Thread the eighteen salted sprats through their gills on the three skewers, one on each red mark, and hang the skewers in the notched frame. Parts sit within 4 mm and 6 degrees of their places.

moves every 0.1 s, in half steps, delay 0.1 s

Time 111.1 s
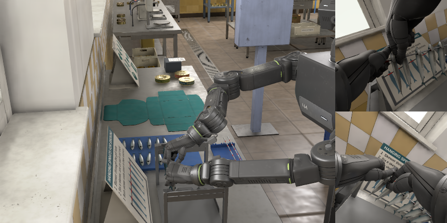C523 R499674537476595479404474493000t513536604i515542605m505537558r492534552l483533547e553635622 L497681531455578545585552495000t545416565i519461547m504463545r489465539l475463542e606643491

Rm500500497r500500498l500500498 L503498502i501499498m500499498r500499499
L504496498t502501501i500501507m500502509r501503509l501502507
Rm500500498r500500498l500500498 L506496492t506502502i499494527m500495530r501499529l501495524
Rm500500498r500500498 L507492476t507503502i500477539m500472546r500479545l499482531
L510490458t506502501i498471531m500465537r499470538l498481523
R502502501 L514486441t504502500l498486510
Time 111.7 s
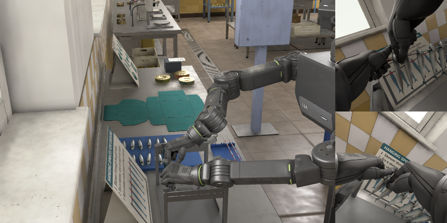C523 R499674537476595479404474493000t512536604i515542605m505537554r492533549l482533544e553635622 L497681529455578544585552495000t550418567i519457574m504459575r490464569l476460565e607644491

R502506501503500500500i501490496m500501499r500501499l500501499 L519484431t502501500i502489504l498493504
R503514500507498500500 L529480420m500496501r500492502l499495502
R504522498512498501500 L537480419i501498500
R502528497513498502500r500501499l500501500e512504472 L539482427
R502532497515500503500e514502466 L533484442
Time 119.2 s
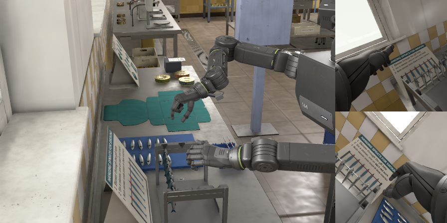C523 R505656595465593488412462470017t513519605i513560605m505536562r492534555l482533550e557615682 L521654507455578544585552495000t554420567i520433588m504430593r489434589l473442577e633629473

hold
L502498501
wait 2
Rt500499500i500502501m500500501
Rt500493501i501509502m499501510
Rt500483501i503518501m499511528
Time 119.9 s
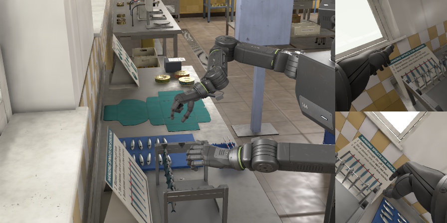C523 R505656595465593488412462470018t513518605i513562606m505536563r492534555l482533550e557615682 L521654506455578544585552495000t554420567i520433588m504430593r489434589l473442577e633629473

Rt500476499i505523498m498535538
Rt500478498i504518498m500545531
Ri504511498m501539514
Rm502522502
Ri502501500m501510499
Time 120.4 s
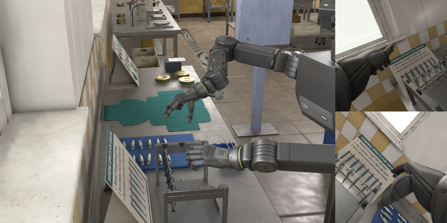C523 R505656595465593488412462470081t513491603i519589604m505583607r492534555l482533550e557615682 L521654506455578544585552495000t554420567i520433588m504430593r489434589l473442577e633629473

Ri501500500
B499496500
B497486500
B495478500
B495478499
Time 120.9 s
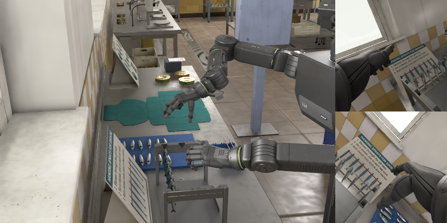C523 R505656597465593488412463470081t513490603i520589604m505589606r492534555l482533550e557615685 L520654508455577545585552495000t554420567i520433588m504430593r489434589l473442577e633629476

B497488499
hold
hold
hold
hold
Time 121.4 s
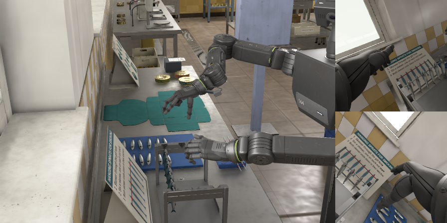C523 R505656603465593488412463470081t513490603i520589604m505590606r492534555l482533550e556615690 L520654514455578545585552495000t554420567i520433588m504430593r489434589l473442577e632630482

hold
hold
hold
hold
hold
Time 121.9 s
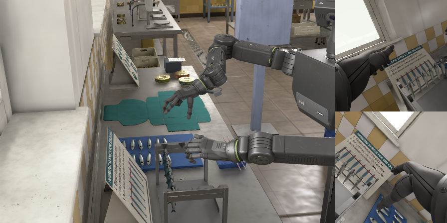C523 R505656604465593487412462470081t513490603i520589604m505590606r492534555l482533550e557615691 L520654515455578544585552495000t554420567i520433588m504430593r489434589l473442577e632629482

hold
hold
hold
R499500516500498500500t500508502i500497501m500497500 L509502519498498499500
R495502528500496500500t500513502i500492501m500492500 L515508538496498495500
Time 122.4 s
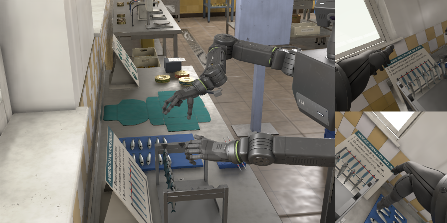C523 R505656604465593488412462470081t513490603i520589604m505589606r492534555l482533550e557615691 L520654515455578544585552495000t554420567i520433588m504430593r489434589l473442577e633629482

R491504545500494500500t500515501i500488501m500489500 L523514555496498492500
R491504555500492500500t500511500m500489500 L528516561494496491500
R488504562500492500500t500509499i500495498m500489499 L531520561492494490500
R487504564501492498500t500511500i500494499m500488500 L536522557491492489500
R484506572501492498500t500508500i500490500m500488500 L538526561489492488500e462386547
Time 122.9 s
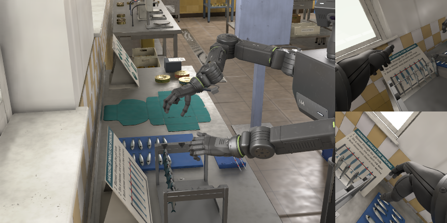C523 R503657613465593486414463466052t513509605i520574606m505573605r492534555l482533550e561616698 L524657526458581542588548495000t554420567i520433588m504430593r489434589l473442577e630612483

R482506582501490498500i500488500m500489500 L544530570488490486500e465416544
R479508593501488498500t500503500i500490500m500495500 L548536582487490484500e463444540
R475508609501486498500t500503500m500497500 L554544601485488480500e451454546
R471510626500484497500t500501500i500499500 L560552620483488476500e435464555
R468512634500482497500t500506499i500497499m500496499r500500499l500500499 L565558633481488475500e423480558
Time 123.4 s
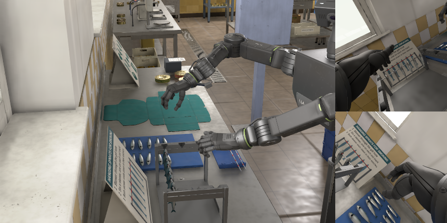C523 R498659630468594485416465459032t513517605i520560606m505561605r492534555l482533550e570618710 L532664542463587533592539498000t554420567i520433588m504430593r489434589l473442577e623595492

R469510632498484499500t500502500i500499500m500499500r500499500l500500501 L569562639481488475500e413506559
R475508609500486500500 L571564640481488475500e405534556
R481504579i500501500r500500501l500500501 L572564638483488476500e398560563
R490500546t500499500m500501500 L572566638483490476500e392564578
R497500522 L570568637483490476500e388556612
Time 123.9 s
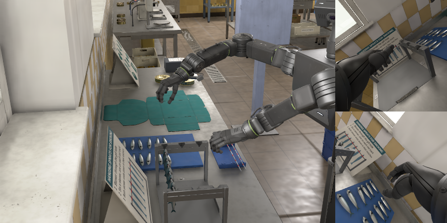C523 R493661652471594481420465451028t513519605i520560605m505560605r492534555l482533551e581620719 L545676570476595519597524502000t554420567i520433588m504430593r489434589l473442577e606597503

L569570639484490477500e392550634
L569572639484488477500e402550651
L567576635486488478500e418560662
L565580631485490480500e435590645
L562588621488492482500e454616629
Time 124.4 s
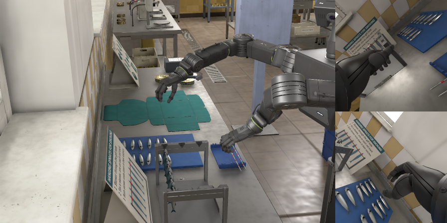C523 R492661655471594482420466451029t513518605i520560605m505560605r492534556l482533551e582620720 L559691597491599506599508508000t554420567i520433588m504430593r489434589l473442577e585608529

L557594608490492486500e469608625
L545586583492494490500e484582606
Re497496498 L532570559
L519546533
hold
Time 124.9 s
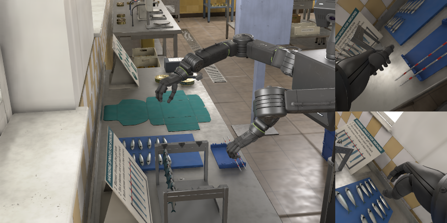C523 R492661654471594482420466451029t513518605i520560605m505560605r492534556l482533551e582621720 L568708615500600499599500513000t554420567i520433588m504430593r489434589l473442577e578626553

hold
L503502500
hold
hold
hold
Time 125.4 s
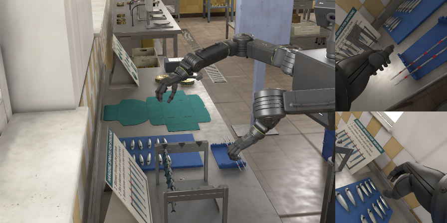C523 R492661654471594482420466451029t513518605i520560605m505560605r492534556l482533551e582620720 L568710616500600500599500513000t554420567i520433588m504430593r489434589l473442577e578628555

hold
hold
R505498493 L503500495
hold
hold
hold
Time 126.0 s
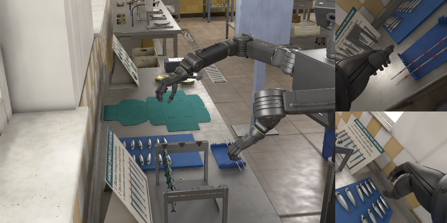C523 R492661654471594482420466451029t513518605i520560605m505560605r492534556l482533551e582620720 L568711616500600500599500513000t554420567i520433588m504430593r489434589l473442577e578628555

hold
L503506500
L502514497e501516496
L502526497e503534492
L502538497e504544491
L502546497e506550492
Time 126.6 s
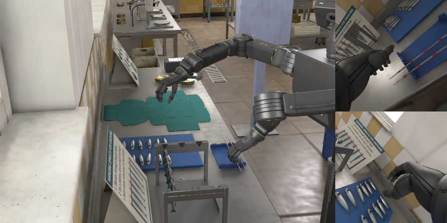C523 R492661654471594482420466451029t513518605i520560605m505560605r492534556l482533551e582620720 L568713616500600500599500513000t554420567i520433588m504430593r489434589l473442577e579630555

L505550496e509556491
L505550496e509552494
L509544497503500500500e511550495
L516534499e506528502
L524522500e502510511
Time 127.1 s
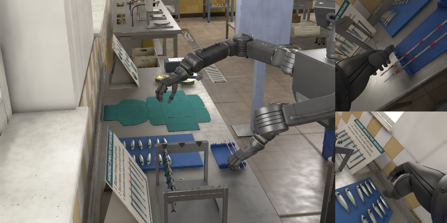C523 R492661654471594482420466451029t513518605i520560605m505560605r492534556l482533551e582620720 L569723615500600500599500513000t554420567i520433588m504430593r489434589l473442577e580641554

L526512501e499496519
L522504500
L514500500
hold
hold
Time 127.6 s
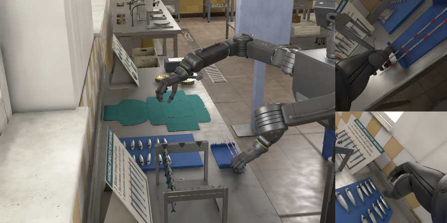C523 R492661654471594482420466451029t513518605i520560605m505560605r492534556l482533551e582620720 L572725616500600501599500513000t554420567i520433588m504430593r489434589l473442577e580642556

hold
Li499507497m500507497r500507496l501505497
L500498500i499511494m500512493r500511493l501509494
L498498499i500510494m500511493r500511493l501508494
L497498498i500509493m500510492r500510492l501507493
L497500498499500502500i500508492m500509491r500508492l501506493
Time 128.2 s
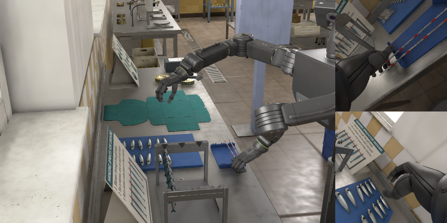C523 R492661654471594482420466451029t513518605i520560605m505560605r492534556l482533551e582620720 L572725616500600501599499513000t554420567i519442583m504441587r489444583l474450571e580641556

L497500498i500507492m500508491r501507491l501506493
L497500498i500506492m500506491r501506491l500505493e501504496
L497498498i500505491m500506490r500505491l500504492e502506494
L497498498i500505491m500506490r500505490l500503492e502508494
L497500498i500505491m500506490r500505490l500503492e502508494
